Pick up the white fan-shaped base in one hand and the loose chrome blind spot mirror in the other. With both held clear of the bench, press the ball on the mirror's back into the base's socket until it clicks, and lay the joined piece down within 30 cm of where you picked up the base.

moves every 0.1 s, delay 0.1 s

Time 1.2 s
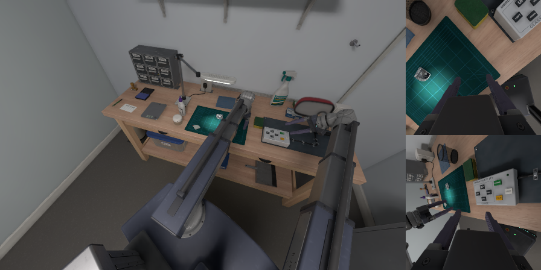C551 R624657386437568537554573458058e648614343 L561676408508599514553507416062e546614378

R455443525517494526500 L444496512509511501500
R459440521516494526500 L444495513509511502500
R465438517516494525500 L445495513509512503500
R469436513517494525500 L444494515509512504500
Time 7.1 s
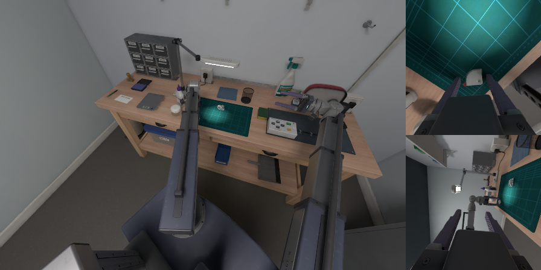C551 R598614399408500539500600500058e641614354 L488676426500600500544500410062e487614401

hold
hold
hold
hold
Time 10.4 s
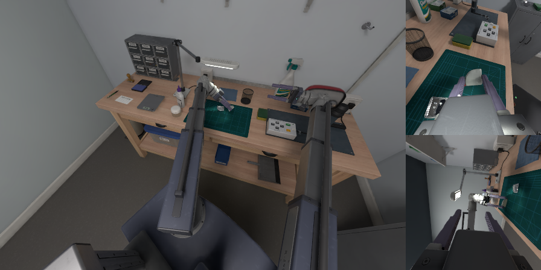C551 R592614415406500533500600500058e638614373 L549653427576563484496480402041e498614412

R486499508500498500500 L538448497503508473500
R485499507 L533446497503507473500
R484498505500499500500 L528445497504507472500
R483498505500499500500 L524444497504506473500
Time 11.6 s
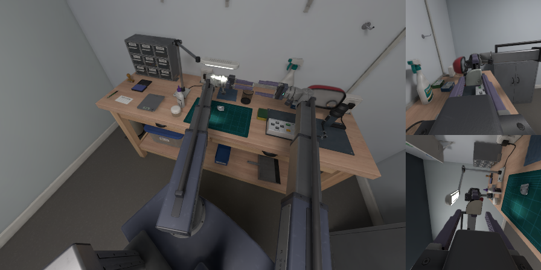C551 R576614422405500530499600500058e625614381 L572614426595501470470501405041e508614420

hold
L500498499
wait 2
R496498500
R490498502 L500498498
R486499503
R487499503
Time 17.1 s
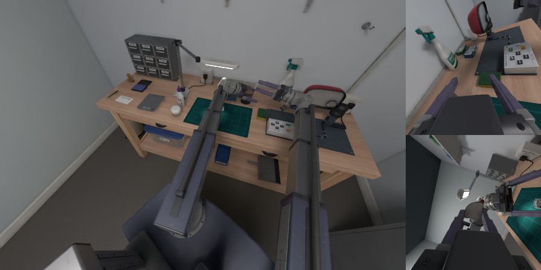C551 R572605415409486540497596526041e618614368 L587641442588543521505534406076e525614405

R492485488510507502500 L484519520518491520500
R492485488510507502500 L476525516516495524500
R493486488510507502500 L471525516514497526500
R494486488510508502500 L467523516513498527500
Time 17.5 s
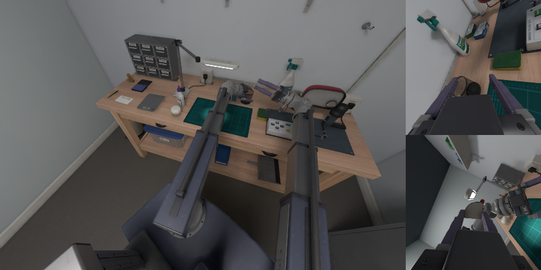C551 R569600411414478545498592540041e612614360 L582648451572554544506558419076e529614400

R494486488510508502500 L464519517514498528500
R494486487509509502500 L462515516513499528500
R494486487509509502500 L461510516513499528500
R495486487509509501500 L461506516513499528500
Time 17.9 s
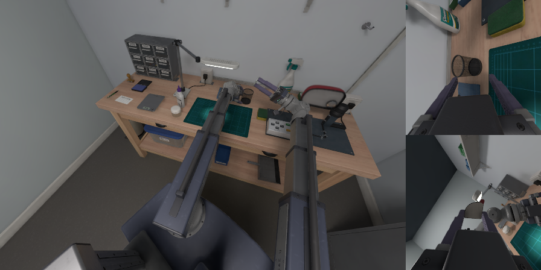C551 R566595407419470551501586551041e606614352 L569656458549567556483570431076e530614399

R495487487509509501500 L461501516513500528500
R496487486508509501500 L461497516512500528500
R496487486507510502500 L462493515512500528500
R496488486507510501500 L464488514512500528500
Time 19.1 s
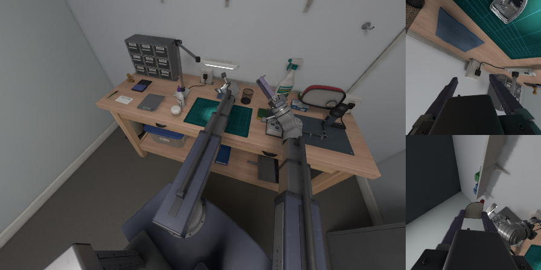C551 R562583391446451569524569568041e587614325 L532643473481546587413533464076e534614395

R501495483503511500500 L503498450492496524500
R501496485502510500500 L502510457488495516500
R500497488501508500500 L501520476486497505500
R500498492501505501500 L501520494489499497500
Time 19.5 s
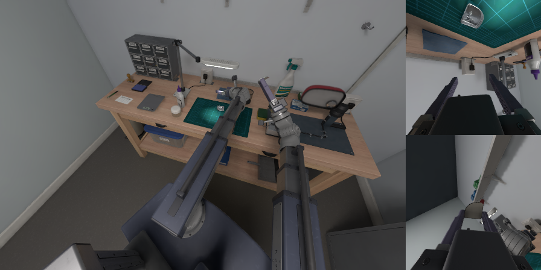C551 R562582385456449574534567566041e581614315 L533641457465543583408502460076e543614383

L501512501
R501499499500501500500 L501504500498500498500
R501499499
hold
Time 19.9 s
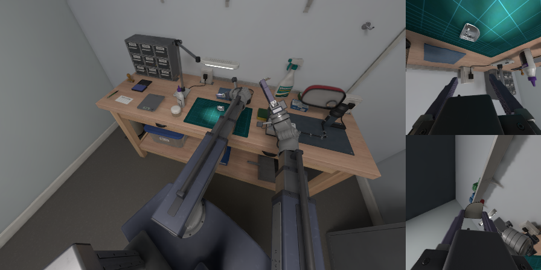C551 R562581383460448576537567565041e579614312 L534647455465552578409500459076e543614384

hold
hold
hold
L500499500
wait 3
R500501499 L500500500
R500506499e500507501 L500506499e500507500
R500514499e500515501 L500514499e500515500
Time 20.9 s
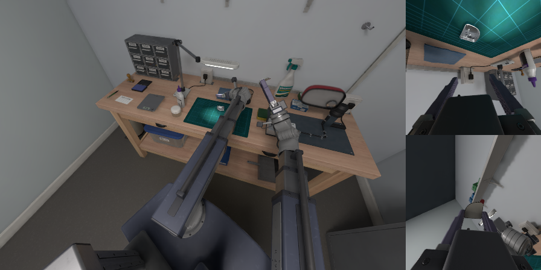C551 R562582383460448576537567565041e579614312 L533647455466553578409500459076e543614384

R500522499e501521500 L500523499e499521501
R500529500e501524499 L500529500e499524502
R501530500e502525499 L500530500e499525503
R501528499e501525499 L500528499e500525501
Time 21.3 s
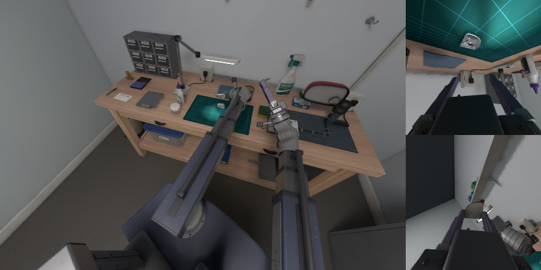C551 R562582383460449576537567564041e579614312 L533647455466553577409500459076e543614385

R500526499e501525500 L500526499e500525500
R500526499e500525500 L500525499e500525500
R500526499e500524500 L500526499e500524501
R500524499e500524500 L500524499e500524500
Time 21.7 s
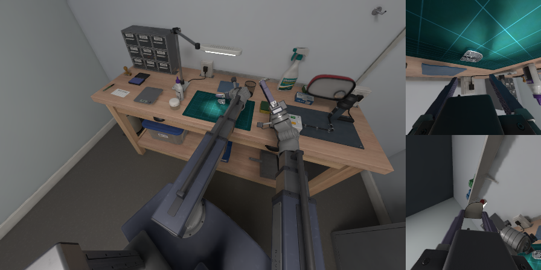C551 R562582383460450576537567564041e580614312 L533648455466554577409500459076e543614385

R500519499e499523502 L500519500e501523499
R500510499e500514502 L501510500e501514499
hold
R500498499
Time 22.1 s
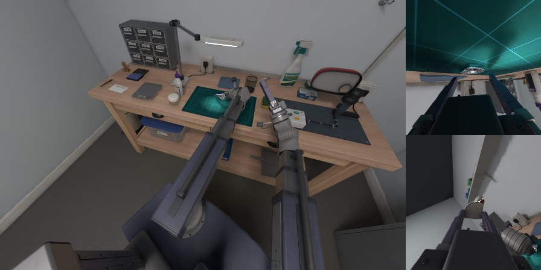C551 R562582383460448576537567565041e579614312 L533647455466553578409500459076e543614384

L500498499
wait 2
R500500499 L500500499
R500505499e500507501 L500505499e500507500
R500511499e501513501 L500511499e500513500
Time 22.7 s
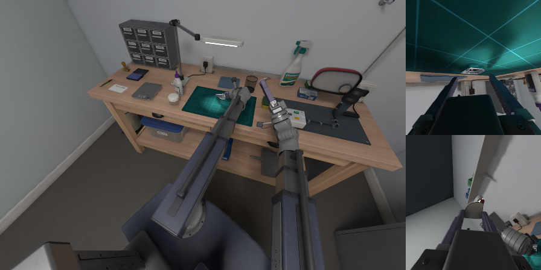C551 R562582383460449576537567565041e579614312 L533647455466553578409500459076e543614384

R501514500e501516501 L500514500e500516500
R501509500e501510501 L500509500e500510500
hold
R500499499
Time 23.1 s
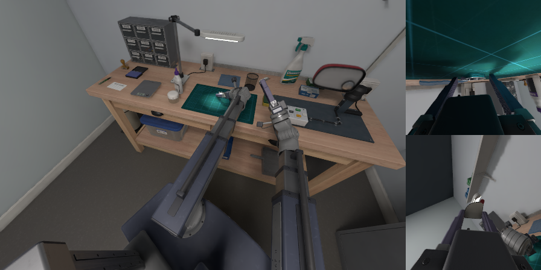C551 R562581383460448576537567565041e579614312 L533646455466552578409500460076e543614385

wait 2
L500499499500500500460
L500499499500500500460
L501499500500500500460
hold
L500499500500500500460
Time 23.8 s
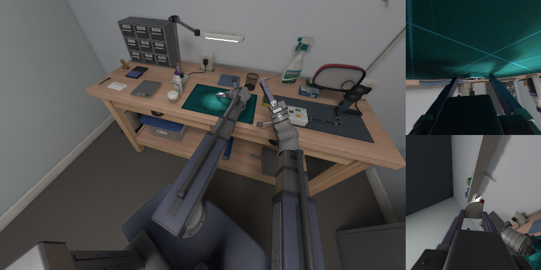C551 R562582383460448576537567565041e579614312 L533647455465552578409500459070e543614384

L500499499500500500460
L500499499500500500490
L500499499500500500490
L500499499500500500490
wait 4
R500497499 L500498499
R500491499e500492500 L500492499e500492501
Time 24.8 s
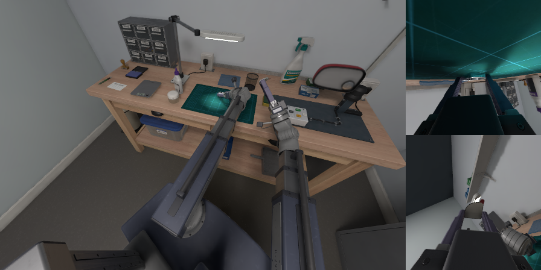C551 R562582383460448576537567565041e579614312 L533647455466552578409500460057e543614384

R500483499e500484500 L500483500e500484501
R500477499e500478501 L500477500e500478501
R500477499e500478501 L500477500e500478500
R500484499e500485501 L500484499e500485500
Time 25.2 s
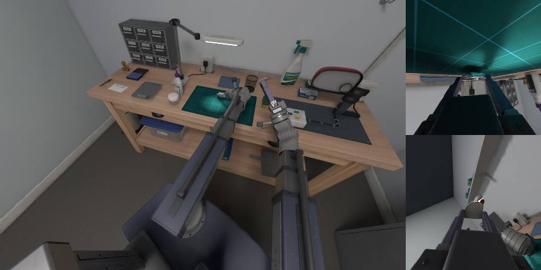C551 R562582383460448576537567565041e579614312 L533647455466552578409500459057e543614384

hold
hold
hold
hold
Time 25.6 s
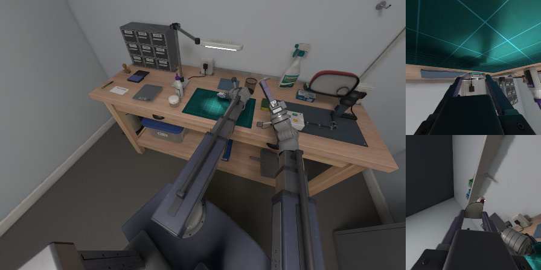C551 R562582383460448576537567565041e579614312 L533647455466552578409500459057e543614384

L503491499505500498500
L505485500510499494500
L509487500512500486500
L512493502511500477500
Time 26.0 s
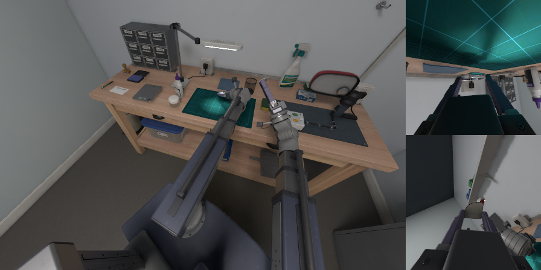C551 R562582383460448576537567565041e579614312 L535644455468548582409508459057e543614383

L513498503508501472500
L514500504506501470500
L513500504505501470500
L511498503504500470500
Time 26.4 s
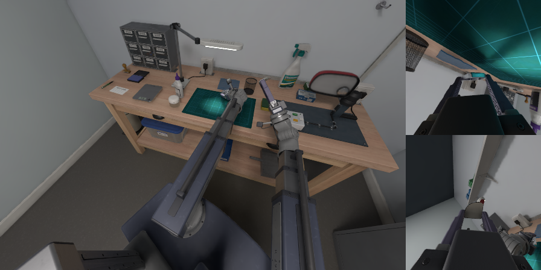C551 R562582383460448576537567565041e579614312 L540643457486547587419545463057e538614380

L510497502503500470500
L508496501502499470500
L505497500500497470500
L504498498498495471500
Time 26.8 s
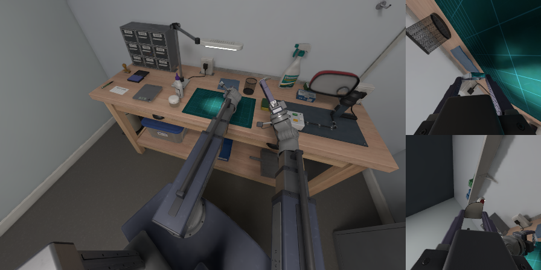C551 R562582383460448576537567565041e579614312 L543643458504546589444575464057e531614379

L502501495496494471500
L501503492494493472500
L503505491492493472500
L505505490491494473500
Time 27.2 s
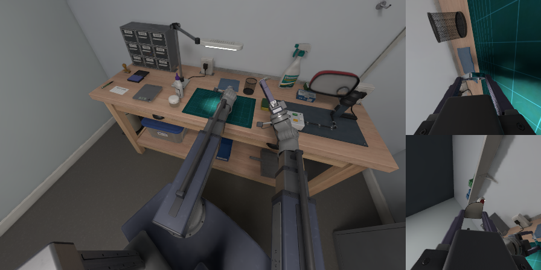C551 R562582383460448576537567565041e579614312 L544644456515548587480587456057e526614379

L508505490490494472500
L509503489490494472500
L511501489490494472500
R500499500 L511499489490495473500
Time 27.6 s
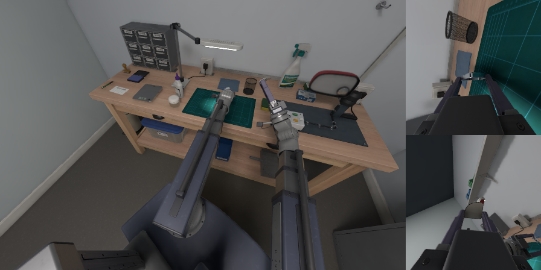C551 R562582383460448576537567565041e579614312 L547646452527551582517581444057e522614377

R498501501499500498500 L511497490489495473500
R495505503498500497500 L510496490489494473500
R491509505497501495500 L509494490489494473500
R489512507496501494500 L507493490489493473500
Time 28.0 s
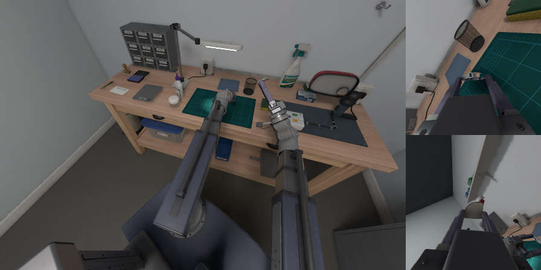C551 R561583384459451577539567564041e579614312 L551645448539550577548560436057e519614377

R489513508496501493500 L504492491489493473500
R489513508496501493500 L501492490488492474500
R489513508496502492500 L498493489487492474500
R489513508496502492500 L496495488486492475500
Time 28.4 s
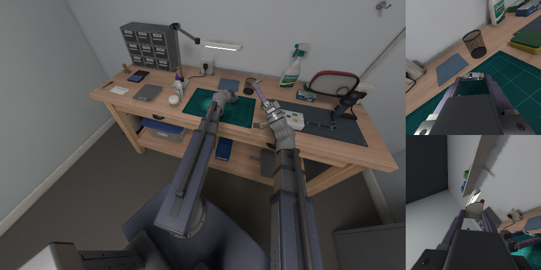C551 R556588388456459580546566559041e577614314 L552643445549546574571528436057e515614375

R490513508496502492500 L494495487485492476500
R491513508496501493500 L493495487485492476500
R491513508496501493500 L494493488485492476500
R491513508496501493500 L494490490486492475500
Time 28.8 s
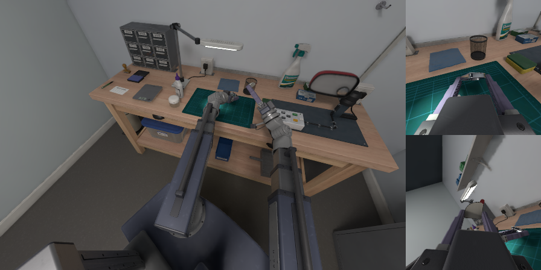C551 R553593391454467583554564555041e575614315 L550641440556543571581489442057e509614372

R491513509496502492500 L494486492487492474500
R492513509497502492500 L494483494488492474500
R492513510497502492500 L493481496489492474500
R492513510497502492500 L492480496489492473500
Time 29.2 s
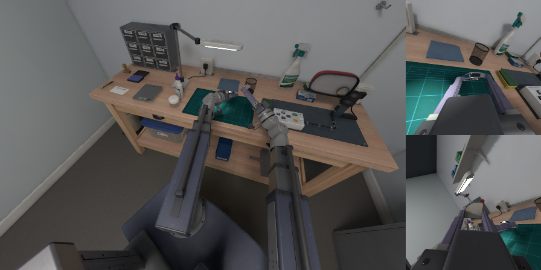C551 R549599395453476585561560551041e573614317 L547636437562535570576452457057e504614369

R492512510497501492500 L491479497489491473500
R492512510497501492500 L490478498490491473500
R493512511497502493500 L488477499491492474500
R493512512497502493500 L486476500491492473500
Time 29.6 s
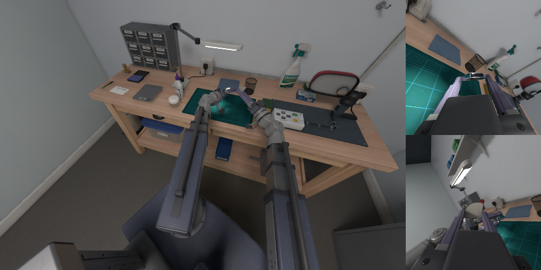C551 R546604399453484587569555548041e570614320 L544628436564523573557422474057e500614366

R493511513498502492500 L484476501491491473500
R492511514498502492500 L482476502491491472500
R492510514498502493500 L480477503492491473500
R492509514498501494500 L479478504493491474500
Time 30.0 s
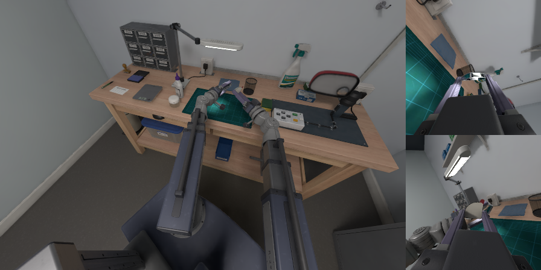C551 R543609405454492588575549544041e567614324 L537620437561509578527404491057e496614363

R492508514498501494500 L481482503494492478500
R492507515499501494500 L485486502496494483500
R493506515499502495500 L492492501498497491500
R492505515499501496500
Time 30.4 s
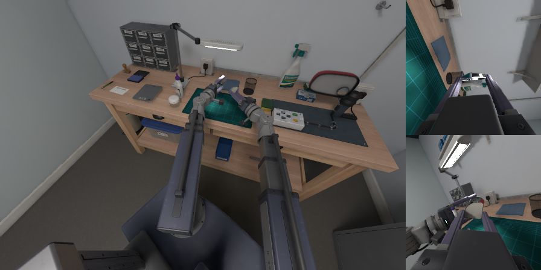C551 R539612411455497589580544542041e564614329 L530614438555500584500400500057e493614361

R491504515499501496500 L501498500500499499500
R491502515500501497500
R491501515500501498500 L501499499500500500500
R491500515
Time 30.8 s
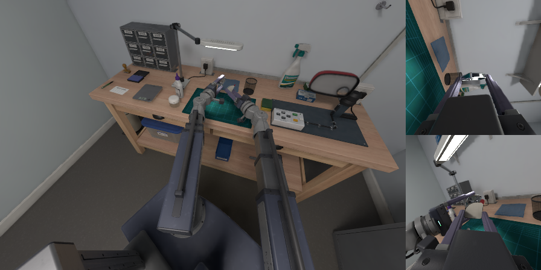C551 R536614417456500590582540540041e561614335 L530613439554499584498400500057e493614361

R491500515
R492499515
R492499516
R493499516
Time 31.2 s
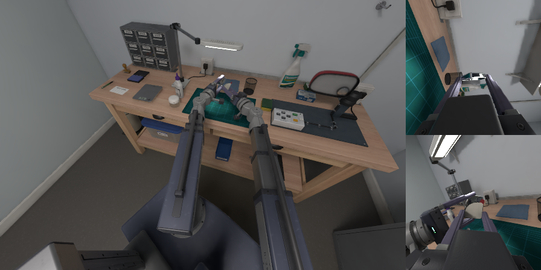C551 R532614423456500590583540540041e558614341 L530614439554499584498400500057e493614361

R494499513
R496499509
R498499505
hold
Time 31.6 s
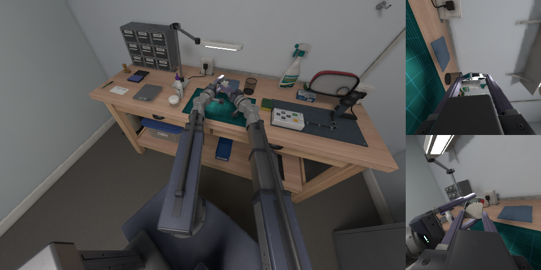C551 R530614428456500590583540540041e556614347 L530614439554499584498400500057e493614361

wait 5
L502498499
hold
L501499499
hold
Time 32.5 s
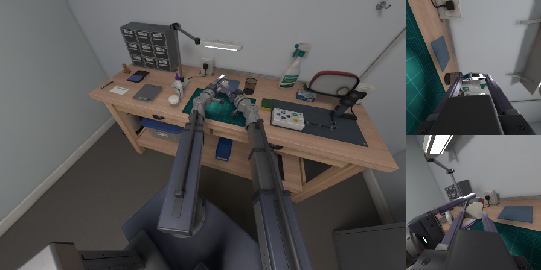C551 R530614429456500590583540540041e555614347 L530613439554499584498400500057e493614361

hold
R499499505500500499500
R497499511
R495499515
R494499513
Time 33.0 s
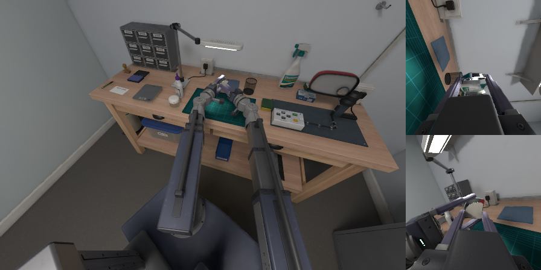C551 R529614431456501590583539540041e555614349 L530614439554499584498400500057e493614361

R496499508
hold
hold
hold
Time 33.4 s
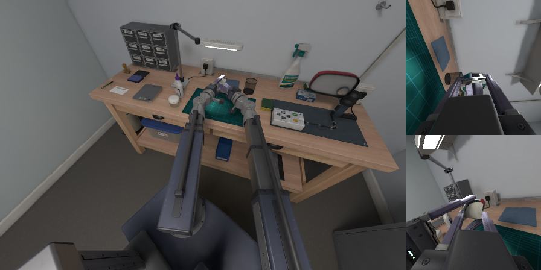C551 R528614434456501590583539540041e554614353 L530614439554499584498400500057e493614361

R500498499
R499498500500500501500
R498498501
R499498502
R499498502
R499498502
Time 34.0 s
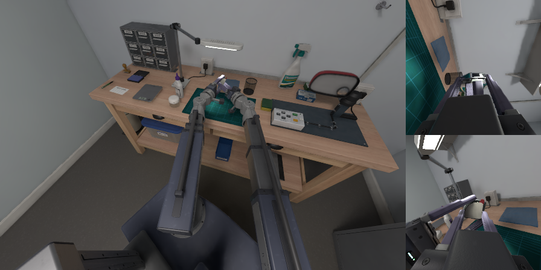C551 R527614435457501590583540540041e553614354 L530614439554499584498400500057e493614361

hold
hold
hold
R499498502
R498498504
